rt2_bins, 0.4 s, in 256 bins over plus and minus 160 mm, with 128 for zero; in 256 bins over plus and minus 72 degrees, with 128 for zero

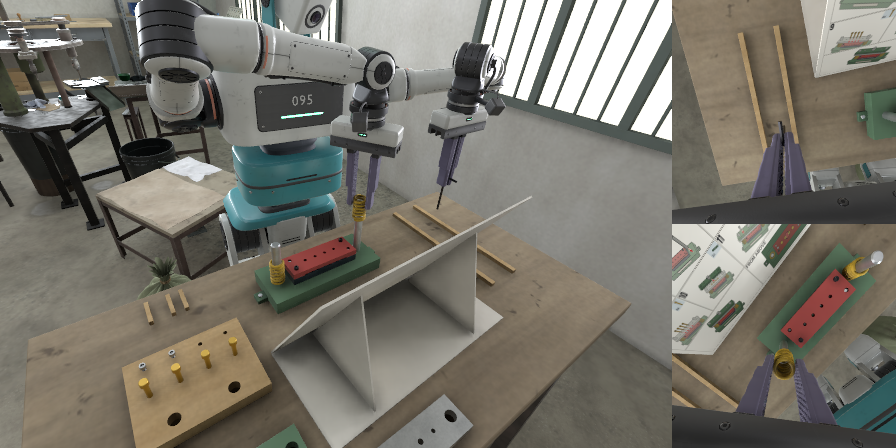R 329 56 165, 0 0 -100, -76 -65 0, 29. L 330 287 168, 0 0 -100, 9 -100 0, 4. Base. Camera 854 -282 539, -72 39 -58, 45 89 4

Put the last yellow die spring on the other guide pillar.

0 128 128 101 128 128 128 255 128 128 128 128 128 128 255 128 128 128
